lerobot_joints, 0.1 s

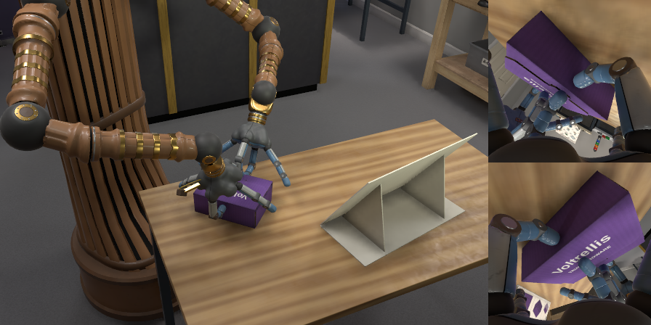R joints 52 71 -109 100 88 -61 -58, 611 -142 65, -9 39 -91, -21 89 40, 49, tips 0 -34 164, 146 0 157, 0 35 163, -145 0 157. L joints 54 54 -109 109 63 -46 -21, 584 -28 62, 15 -66 -74, -17 72 -67, 21, tips 0 22 163, 146 0 158, 0 -19 161, -146 0 157. Torso joints 402. Base. Camera 1301 -1022 1010, -47 66 -59, 82 58 0
{"right_j1.pos": 52.3, "right_j2.pos": 71.0, "right_j3.pos": -108.8, "right_j4.pos": 99.6, "right_j5.pos": 87.9, "right_j6.pos": -61.3, "right_j7.pos": -57.7, "right_grip.pos": 25, "right_thumb_x.pos": 0.0, "right_thumb_y.pos": -33.7, "right_thumb_z.pos": 164.3, "right_index_x.pos": 145.7, "right_index_y.pos": 0.0, "right_index_z.pos": 157.1, "right_middle_x.pos": 0.0, "right_middle_y.pos": 34.8, "right_middle_z.pos": 163.1, "right_ring_x.pos": -145.5, "right_ring_y.pos": -0.1, "right_ring_z.pos": 157.5, "left_j1.pos": 54.3, "left_j2.pos": 53.6, "left_j3.pos": -109.0, "left_j4.pos": 108.6, "left_j5.pos": 63.4, "left_j6.pos": -46.1, "left_j7.pos": -21.0, "left_grip.pos": 11, "left_thumb_x.pos": 0.0, "left_thumb_y.pos": 21.8, "left_thumb_z.pos": 163.1, "left_index_x.pos": 145.6, "left_index_y.pos": -0.1, "left_index_z.pos": 158.0, "left_middle_x.pos": 0.3, "left_middle_y.pos": -19.3, "left_middle_z.pos": 160.6, "left_ring_x.pos": -145.9, "left_ring_y.pos": 0.1, "left_ring_z.pos": 157.3, "t1.pos": 402.1, "forward.pos": 0.0, "left.pos": 0.0, "turn_left.pos": 0.0}

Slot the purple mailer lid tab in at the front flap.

{"right_j1.pos": 51.6, "right_j2.pos": 70.9, "right_j3.pos": -109.2, "right_j4.pos": 99.2, "right_j5.pos": 87.2, "right_j6.pos": -61.3, "right_j7.pos": -57.2, "right_grip.pos": 23, "right_thumb_x.pos": 0.0, "right_thumb_y.pos": -26.3, "right_thumb_z.pos": 161.4, "right_index_x.pos": 145.8, "right_index_y.pos": 0.0, "right_index_z.pos": 157.0, "right_middle_x.pos": -1.0, "right_middle_y.pos": 38.1, "right_middle_z.pos": 169.3, "right_ring_x.pos": -145.7, "right_ring_y.pos": -0.1, "right_ring_z.pos": 157.3, "left_j1.pos": 53.7, "left_j2.pos": 53.4, "left_j3.pos": -109.1, "left_j4.pos": 107.9, "left_j5.pos": 63.1, "left_j6.pos": -46.3, "left_j7.pos": -20.9, "left_grip.pos": 14, "left_thumb_x.pos": 0.0, "left_thumb_y.pos": 21.2, "left_thumb_z.pos": 163.0, "left_index_x.pos": 146.0, "left_index_y.pos": -0.1, "left_index_z.pos": 157.9, "left_middle_x.pos": 0.2, "left_middle_y.pos": -25.3, "left_middle_z.pos": 167.6, "left_ring_x.pos": -145.9, "left_ring_y.pos": 0.2, "left_ring_z.pos": 157.2, "t1.pos": 401.0, "forward.pos": 0.0, "left.pos": -0.1, "turn_left.pos": 0.0}
